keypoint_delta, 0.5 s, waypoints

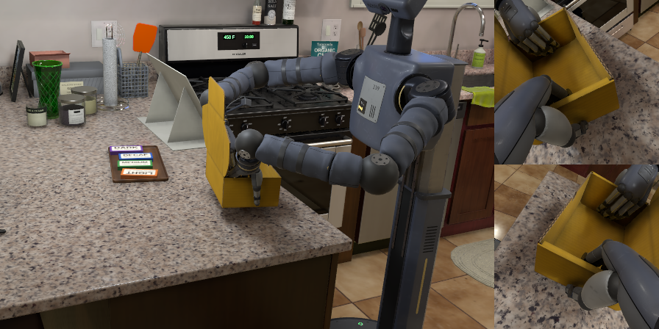R 2 676 1752, 20 98 9, 26 4 -96, 5, tips 17 37 124, 20 57 124, 5 58 124, -13 57 121, -28 57 110. L 60 673 1530, 20 98 1, 27 -4 -96, 5, tips 17 -36 123, 21 -56 124, 5 -57 124, -12 -57 121, -28 -57 110. Base. Camera 735, 2 35 94, 100 -6 0

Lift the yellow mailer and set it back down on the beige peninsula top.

R499501500502500494499500504t501515494i500494498m499499499r500497499l501500500 L499501500499500506502500496t501487496i500508497m500502499r500500499l500502500 B524500517
